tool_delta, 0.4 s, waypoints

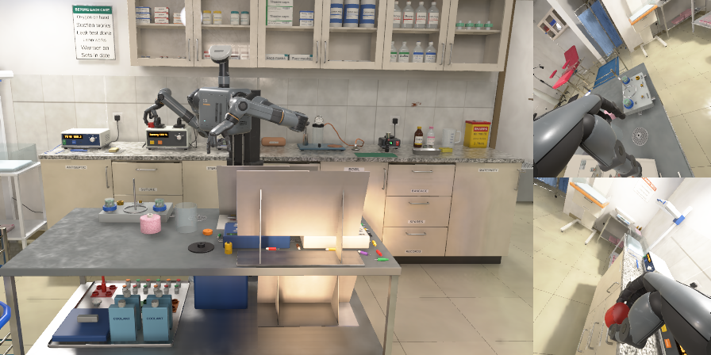R -759 363 2943, 0 100 0, -96 0 28, 32, tips 18 21 123, 26 70 125, 6 69 124, -14 43 57. L -208 358 1969, 4 100 4, 92 -5 38, 51, tips 17 -1 125, 28 -93 126, 6 -44 74, -13 -40 66. Base. Camera 656, 0 24 97, 100 -2 0

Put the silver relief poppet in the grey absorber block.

R500500500500500500485t500514497i500494499m500492497r500499500 L442579496497500471502t500501499i500500499m500500502r500500501 B500500500
